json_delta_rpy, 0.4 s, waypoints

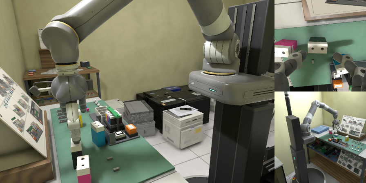R 667 73 128, 0 -3 -100, -1 -100 3, 63, tips 0 -45 176, 30 122 160, 0 42 178, -30 122 160. Camera 650 628 394, -31 -91 -28, -94 33 -3

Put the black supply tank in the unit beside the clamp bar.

{"arm": {"position": {"x": 5.1, "y": 6.6, "z": -7.4}, "rotation": {"roll": 0.2, "pitch": -0.3, "yaw": 0.1}, "grip": 0.43, "thumb": {"thumb_x": 0.0, "thumb_y": -0.6, "thumb_z": 0.1}, "index": {"index_x": 0.0, "index_y": 3.5, "index_z": -3.4}, "middle": {"middle_x": 0.0, "middle_y": 1.1, "middle_z": 0.0}, "ring": {"ring_x": 0.0, "ring_y": 3.7, "ring_z": -3.6}}}
